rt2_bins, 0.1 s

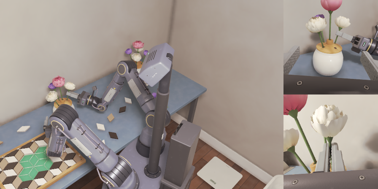R 664 -169 167, 91 34 23, 40 -87 -28, 3. L 539 55 195, 61 -79 0, -79 -61 0, 110. Base. Camera -371 874 1322, 35 -70 -63, -87 -49 6

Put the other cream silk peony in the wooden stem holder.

0 128 128 128 128 128 128 208 128 128 128 128 128 128 0 128 128 128
